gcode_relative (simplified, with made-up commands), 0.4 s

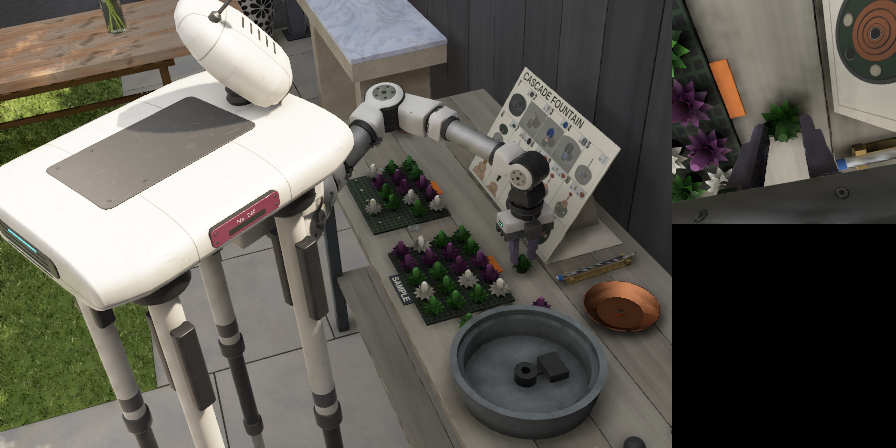R 609 -303 861, -1 0 -100, 87 -50 -1, 30. Base. Camera -524 -981 1959, 53 60 -60, 69 -72 -10

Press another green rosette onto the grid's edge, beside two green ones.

G91 G1 X0.0 Y0.1 Z1.1 A0.0 B0.0 C0.0 S0.3
